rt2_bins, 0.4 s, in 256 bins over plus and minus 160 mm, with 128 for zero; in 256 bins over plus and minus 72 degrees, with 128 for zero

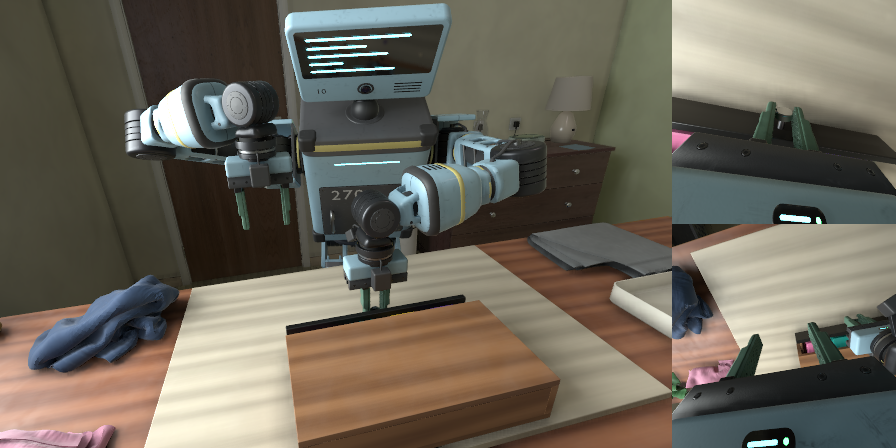R 455 -219 1038, -1 -1 -100, -21 98 -1, 65. L 504 -19 853, -1 0 -100, -19 98 0, 23. Base. Camera 1052 -84 1277, -92 -1 -39, 1 100 -5

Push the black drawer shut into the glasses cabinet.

0 128 128 128 128 128 128 105 146 132 128 128 128 128 214 128 128 128
